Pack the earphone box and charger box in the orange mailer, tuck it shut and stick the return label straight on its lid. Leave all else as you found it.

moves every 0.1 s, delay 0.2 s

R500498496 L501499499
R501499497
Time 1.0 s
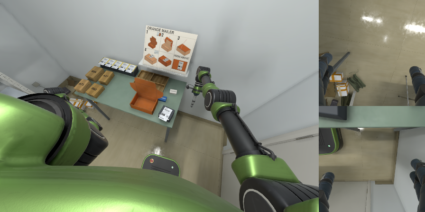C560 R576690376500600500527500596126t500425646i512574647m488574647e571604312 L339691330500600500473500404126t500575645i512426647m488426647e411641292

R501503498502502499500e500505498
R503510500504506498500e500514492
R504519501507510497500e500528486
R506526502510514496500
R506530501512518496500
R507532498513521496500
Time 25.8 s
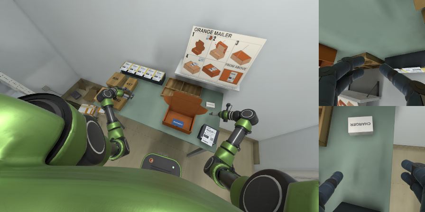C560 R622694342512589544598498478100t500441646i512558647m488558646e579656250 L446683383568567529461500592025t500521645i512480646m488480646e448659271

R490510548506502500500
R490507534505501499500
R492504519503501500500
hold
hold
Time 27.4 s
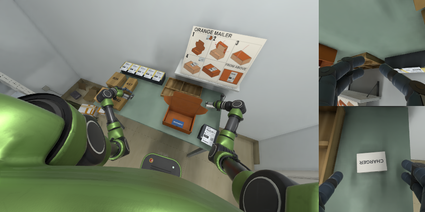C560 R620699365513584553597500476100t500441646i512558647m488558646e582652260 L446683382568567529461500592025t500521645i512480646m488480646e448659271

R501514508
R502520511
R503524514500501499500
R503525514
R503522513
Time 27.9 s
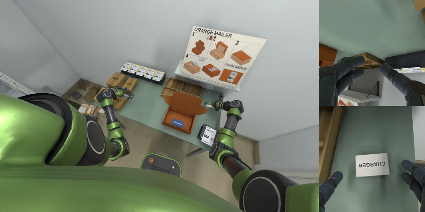C560 R621705369513584553597500476100t500441646i512558647m488558646e584650263 L446683382568567529461500592025t500521645i512480646m488480646e448659271

R502518510t500504500i500496500m500495500
R502512507t500512500i500488500m500487500
R501507504
R500503501t500512500i500488500m500487500
R500501500t500511500i500489500m500490500
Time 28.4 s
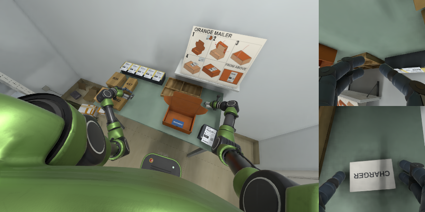C560 R622713374514584553597499476082t500450646i512549647m488549646e587646269 L446683382568567529461500592025t500521645i512480646m488480646e448659271

Rt500506500i500496500m500495500
Rt500513499i500491500m500490500
Rt500521497i500485499m500483499
Rt500523496i500483498m500482498
Rt500524496i500481498m500479498
Ri500481497m500479497
hold
R500498499
R499494496
R498487492
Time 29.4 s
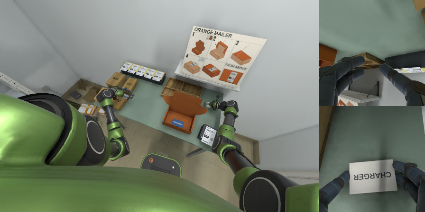C560 R622714374514584553597499476069t500457645i512543647m488543647e587646269 L446683382568567529461500592025t500521645i512480646m488480646e448659271

R497478487
R496472484
R496472484
R497477486
R502484484501502500500
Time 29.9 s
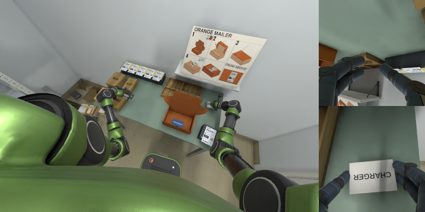C560 R621704369514584553597499476069t500457645i512543647m488543647e584650263 L446683382568567529461500592025t500521645i512480646m488480646e448659271

R508489479502504500500
R513489466503507499500
R513486453504509498500
R507483442503510498500
R498481437501509497500
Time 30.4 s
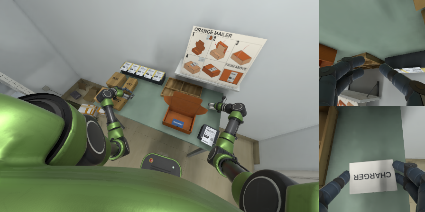C560 R624699358518582554595499469069t500457645i512543647m488543647e579655252 L446684382568567529461500592025t500521645i512480646m488480646e448659271

R484480438499508498500
R472480440496508498500
R460481446494507498500
R451481453493506498500
R442483463493505499500
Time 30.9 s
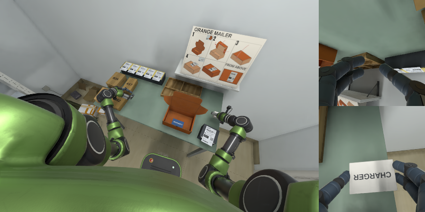C560 R617691332528582549590495457069t500457645i512543647m488543647e564660232 L446683383568567529461500592025t500521645i512480646m488480646e448659272

R436486473493505500500
R431490487494504500500
R430495499
R430499512499501501500
R431503521502500502500
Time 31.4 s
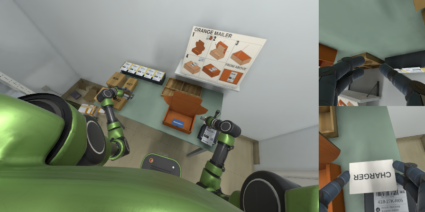C560 R590686323532586539587490452069t500457645i512543647m488543647e555659216 L446683383568567529461500592025t500521645i512480646m488480646e448659272

R432506527504498503500
R433508529505497504500
R435508528506496504500
R439507526506496504500
R451506520505497503500
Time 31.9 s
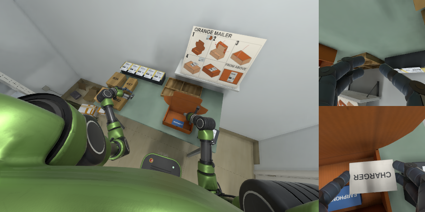C560 R561688333529585543588494453069t500457645i512543647m488543647e560660217 L446684383568567529461500592025t500521645i512480646m488480646e448659272

R465504515504497503500
R481503508
hold
hold
R500499499
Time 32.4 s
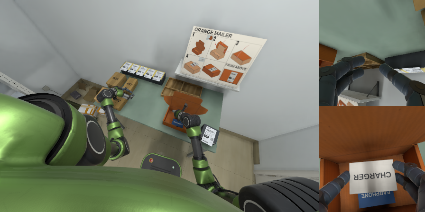C560 R547690340525584548590499456069t500457645i512543647m488543647e561660221 L446684383568567529461500592025t500521645i512480646m488480646e448659271

hold
R500500499 L501499499
R501505500 L508498498500501500500
R502512501500499500500 L517496497500502500500
R503522503500498500500 L533493495499504500500
R504531505500497500500 L546490493499505500500
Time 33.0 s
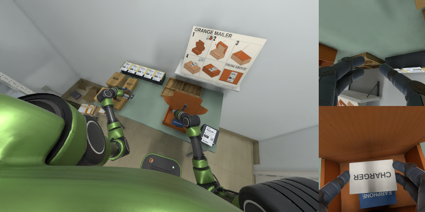C560 R547692340524584549590500456069t500457645i512543647m488543647e562660221 L448683382569567528462500592025t500521645i512480646m488480646e449659271

R505534508501496500500 L557488491499506500500
R505534509501496500500 L562488490499507500500
R504529507 L564487489499507499500
R503524504500498500500 L563486489500508499500
R502519502 L563486487501508499500
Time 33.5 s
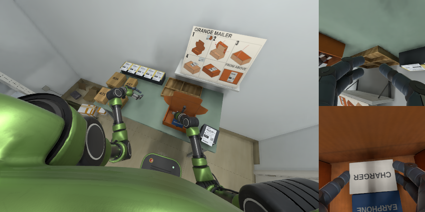C560 R548706344522584550592500461069t500457645i512543647m488543647e561660223 L471679379571568521470502595025t500521645i512480646m488480646e452660267

R501515501t500517498i500486499m500484499 L563486486501508500500
R501511500t500506500i500495500m500495500 L561487486501507500500
R500508499t500499500i500501500m500501500 L557487487501506500500
R500504499t500498500i500502500m500502500 L545490489501505499500
Rt500497500i500503500m500503500 L532492492501504499500
